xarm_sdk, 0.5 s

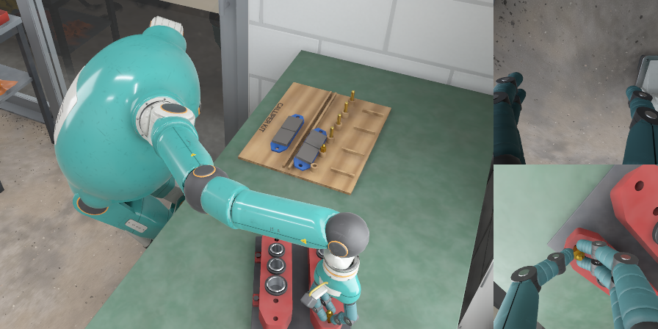R 400 -733 926, 0 -1 -100, -59 80 -1, 2, tips 0 -10 145, 12 9 147, -12 8 146. L 85 354 217, 0 0 -100, 0 -100 0, 126, tips 0 75 145, 12 -74 147, -12 -74 147. Base. Camera 191 -1252 1812, 7 73 -68, 100 -10 0
right.set_servo_cartesian([400.0, -732.6, 925.9, -179.6, 0.0, -143.6])
right.set_gripper_position(11)
right.move_thumb(0.0, -9.9, 144.6)
right.move_index(11.5, 9.3, 146.6)
right.move_middle(-11.5, 8.4, 145.8)
left.set_servo_cartesian([85.2, 353.6, 217.1, -179.7, 0.1, 0.0])
left.set_gripper_position(850)
left.move_thumb(0.0, 75.1, 145.4)
left.move_index(11.5, -74.1, 146.5)
left.move_middle(-11.5, -74.1, 146.5)
base.move(0.0, 0.0, 0.0)

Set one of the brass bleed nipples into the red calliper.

right.set_servo_cartesian([399.4, -733.3, 918.0, -179.5, -0.2, -141.9])
right.set_gripper_position(0)
right.move_thumb(0.0, -1.4, 140.8)
right.move_index(11.5, 0.0, 143.1)
right.move_middle(-11.5, 3.3, 143.9)
left.set_servo_cartesian([85.1, 353.5, 217.1, -179.7, 0.1, 0.0])
base.move(0.0, -0.1, 0.0)
